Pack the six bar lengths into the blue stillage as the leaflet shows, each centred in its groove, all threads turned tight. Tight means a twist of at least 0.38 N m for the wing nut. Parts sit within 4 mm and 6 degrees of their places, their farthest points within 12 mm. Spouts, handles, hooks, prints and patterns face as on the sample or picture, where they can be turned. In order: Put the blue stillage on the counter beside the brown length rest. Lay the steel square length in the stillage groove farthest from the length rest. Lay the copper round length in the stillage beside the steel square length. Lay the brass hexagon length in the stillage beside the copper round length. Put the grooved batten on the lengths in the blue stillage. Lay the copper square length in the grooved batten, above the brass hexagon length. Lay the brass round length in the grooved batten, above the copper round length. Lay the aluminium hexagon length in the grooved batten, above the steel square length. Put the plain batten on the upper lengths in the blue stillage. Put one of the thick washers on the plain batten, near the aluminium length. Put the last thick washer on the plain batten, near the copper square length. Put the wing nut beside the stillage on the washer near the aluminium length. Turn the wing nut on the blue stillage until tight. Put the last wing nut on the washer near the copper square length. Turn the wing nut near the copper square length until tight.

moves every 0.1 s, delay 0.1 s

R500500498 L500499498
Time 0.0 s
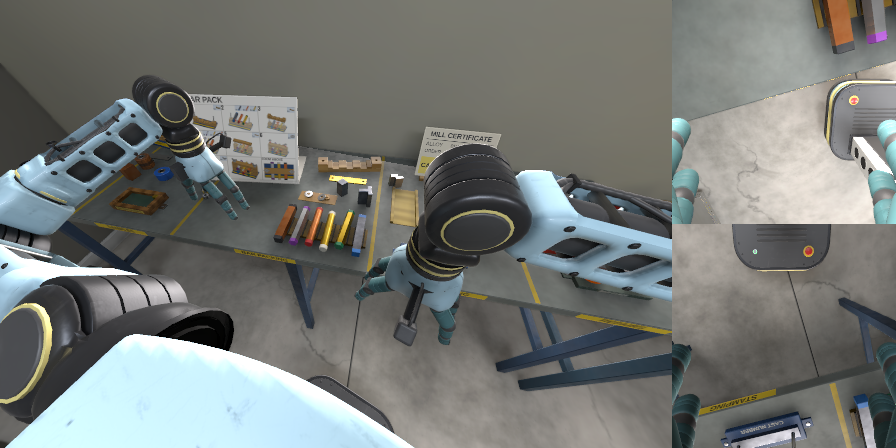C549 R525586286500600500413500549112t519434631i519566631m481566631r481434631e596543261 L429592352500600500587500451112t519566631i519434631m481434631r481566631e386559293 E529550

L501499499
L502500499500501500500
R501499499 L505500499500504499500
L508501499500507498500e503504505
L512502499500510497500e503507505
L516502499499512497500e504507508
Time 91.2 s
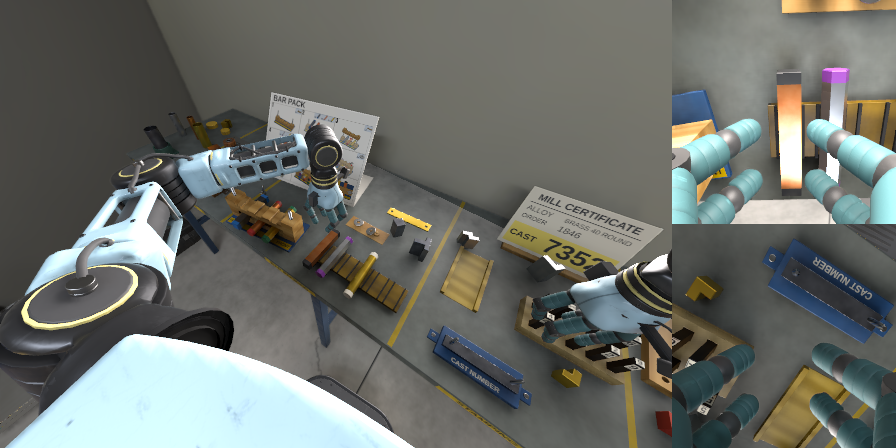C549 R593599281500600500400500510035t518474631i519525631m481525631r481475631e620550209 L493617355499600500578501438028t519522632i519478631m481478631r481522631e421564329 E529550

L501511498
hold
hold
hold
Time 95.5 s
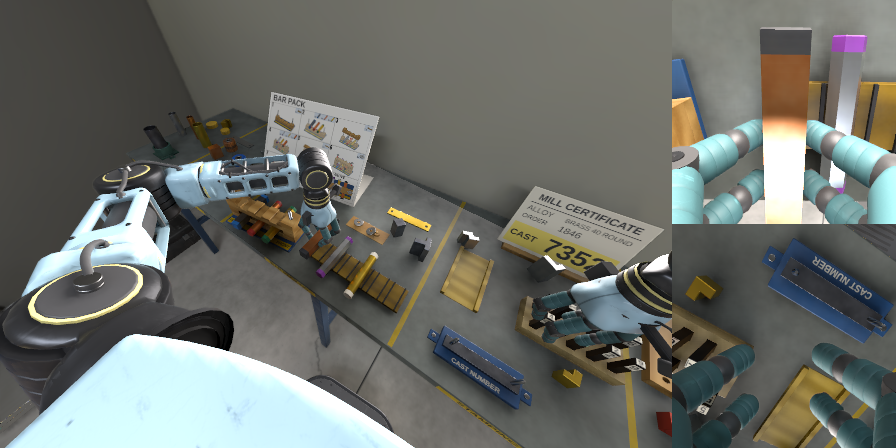C549 R593599281500600500400500510035t518474631i519525631m481525631r481475631e620550209 L488621349500600500580501440017t519517630i519484631m481484631r481517631e415564325 E529550

L459458522500495500500
L450473528500494500500
L446485530500494500500
L445494531500494500500
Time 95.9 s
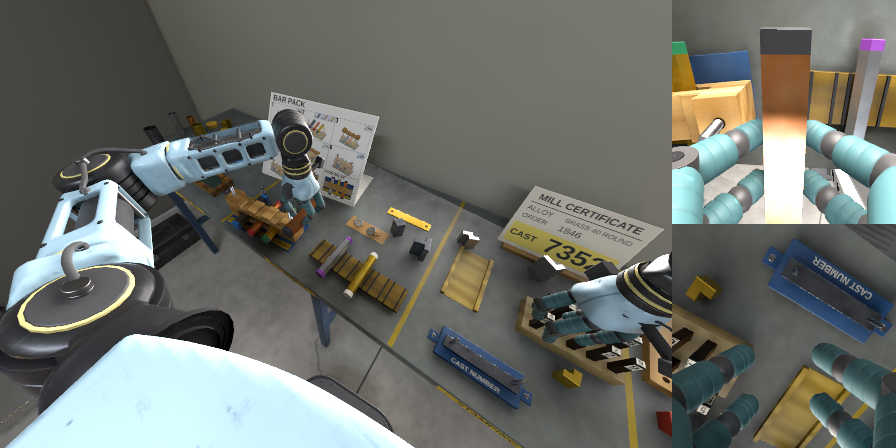C549 R593599281500600500400500510035t518474631i519525631m481525631r481475631e620550209 L476606355500600500583500444017t519517630i519484631m481484631r481517631e408558322 E529550

L447499529500494500500
L456504524500495500500
L467506517
L481505509501498501500
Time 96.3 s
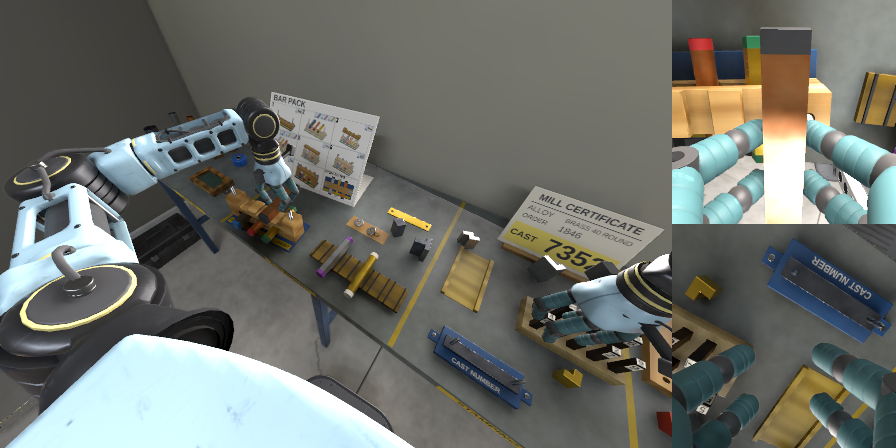C550 R593599281500600500400500510035t518474631i519525631m481525631r481475631e620550209 L459606366500600499587499450017t519517630i519484631m481484631r481517631e401555316 E529550

hold
hold
hold
hold
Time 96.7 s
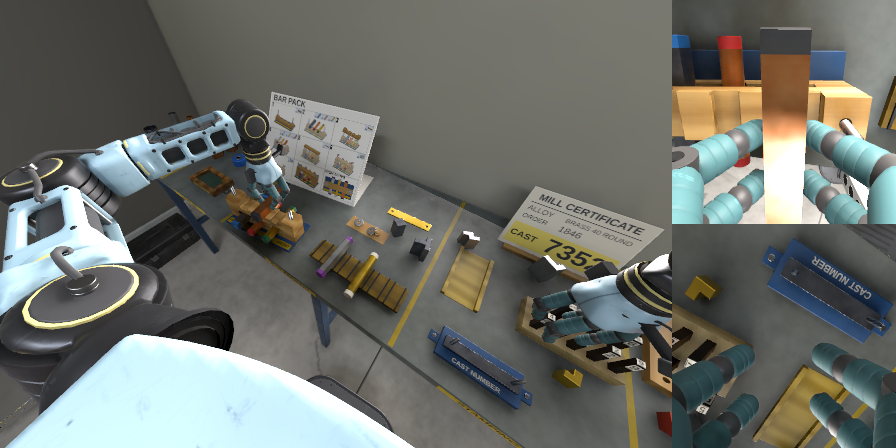C550 R593599281500600500400500510035t518474631i519525631m481525631r481475631e620550209 L455608369500600500588500452017t519517630i519484631m481484631r481517631e400555315 E529550

L500497499
L500499499
L501509499500500499500
L502521498
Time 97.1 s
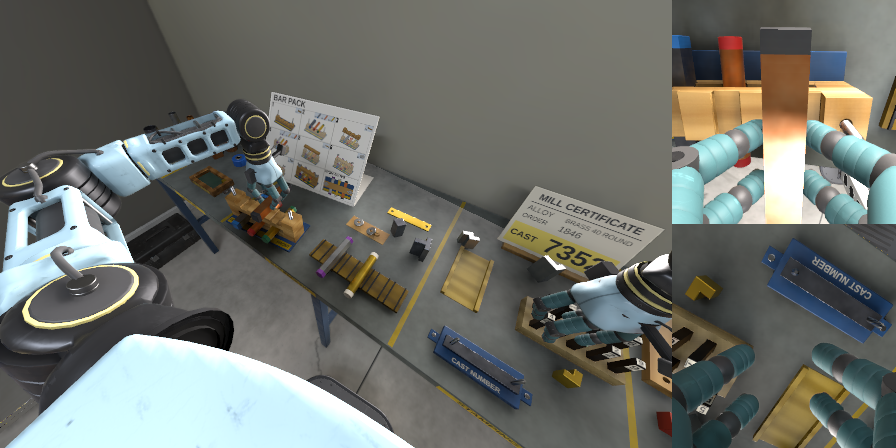C550 R593599281500600500400500510035t518474631i519525631m481525631r481475631e620550209 L455608369500600500588500452017t519517630i519484631m481484631r481517631e400555315 E529550

L502529498
L501529498
L500524499
L500518498
